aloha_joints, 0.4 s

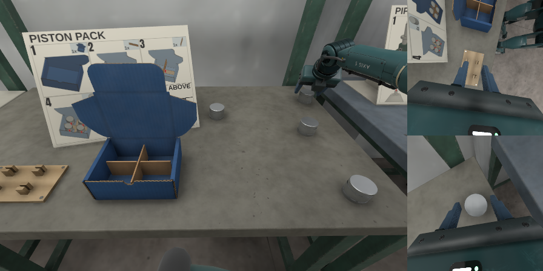R joints 100 40 -115 43 -86 51 -153, 705 -481 864, 53 -21 -82, -37 -93 0, 66. L joints 99 65 -66 81 117 -115 -67, 430 363 1032, -6 -42 -90, -99 12 1, 30. Torso joints 255. Base. Head -7 40. Camera 113 -11 1192, 76 -10 -65, -13 -99 0
[1.727, 1.142, -1.153, 1.418, 2.038, -2.011, -1.165, 0.27, 1.743, 0.704, -2.012, 0.744, -1.502, 0.890, -2.665, 0.60, 0.255, 0.000, 0.000, 0.000, -0.127, 0.703]

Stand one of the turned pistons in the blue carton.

[1.727, 1.142, -1.153, 1.418, 2.038, -2.011, -1.165, 0.27, 1.739, 0.704, -2.012, 0.744, -1.504, 0.884, -2.663, 0.23, 0.255, 0.000, 0.000, 0.000, -0.125, 0.703]
